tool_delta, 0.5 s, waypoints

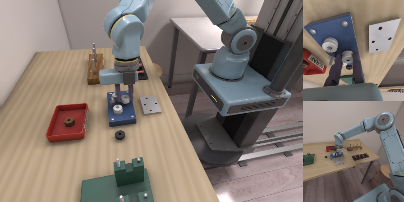R -56 336 418, 4 99 -17, 97 0 23, 24. Base. Camera 384, 2 64 77, 100 -4 0

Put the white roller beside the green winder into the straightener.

R502500512500500500492
